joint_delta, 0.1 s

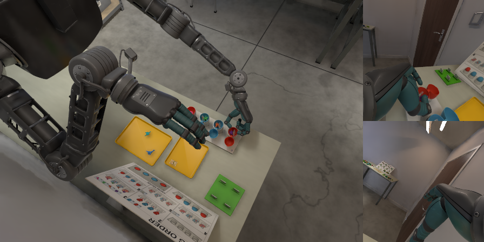R joints 48 13 -26 121 3 -98 30, 587 -119 521, 50 1 -87, 87 0 50, 96, tips 15 -12 123, 21 106 124, 4 106 125, -13 107 122. L joints 35 23 -37 51 97 -43 -16, 642 140 69, -13 -73 -67, -98 18 0, 17, tips 17 -24 106, 17 -70 108, 7 -44 74, -10 -40 66. Torso joints 468. Base. Camera 729 -289 995, -29 35 -89, 85 53 -7

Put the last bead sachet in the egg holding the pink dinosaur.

R498501500501499501500500t500500500 L497536464564491525562498t500498500i500502500m500500498r500500499 T501 B500500500
